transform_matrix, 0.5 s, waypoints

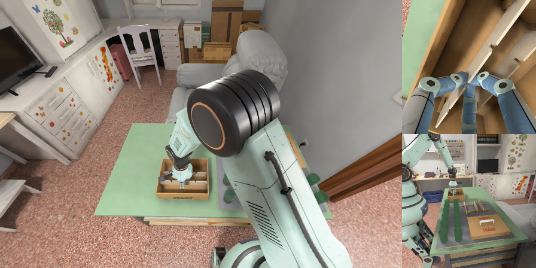R 324 313 870, -4 2 -100, 100 5 -4, 0, tips 0 -9 146, 5 4 146, -6 4 145. Base. Camera 45 214 1567, 64 4 -77, 6 -100 0
matrix: -0.052 0.998 -0.040 0.324 0.998 0.052 0.018 0.313 0.020 -0.039 -0.999 0.870; gripper: 0.000; thumb: 0.000 -0.009 0.146; index: 0.005 0.004 0.146; middle: -0.006 0.004 0.145
base: 0.000 0.000 0.000

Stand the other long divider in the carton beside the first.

matrix: -0.052 0.998 -0.039 0.325 0.999 0.053 0.009 0.314 0.011 -0.038 -0.999 0.852; gripper: 0.005; thumb: 0.000 0.006 0.137; index: -0.012 -0.006 0.133; middle: 0.011 -0.007 0.133
